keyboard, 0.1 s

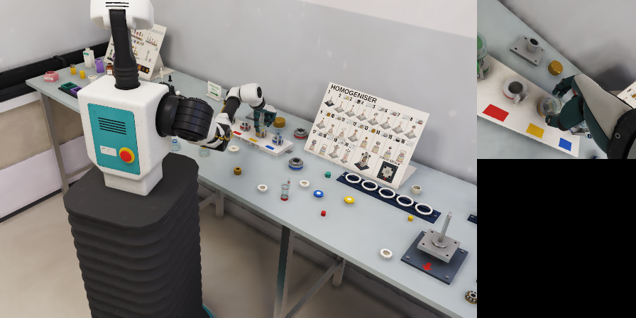R 122 949 1709, 0 100 0, 65 0 76, 49, tips 15 14 124, 24 78 126, 6 78 125, -10 41 60, -22 40 55. Base. Camera 1017, 1 55 84, 100 -2 0

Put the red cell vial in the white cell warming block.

> r12 s1 x1 ring 0 0 -1 little -1 1 0
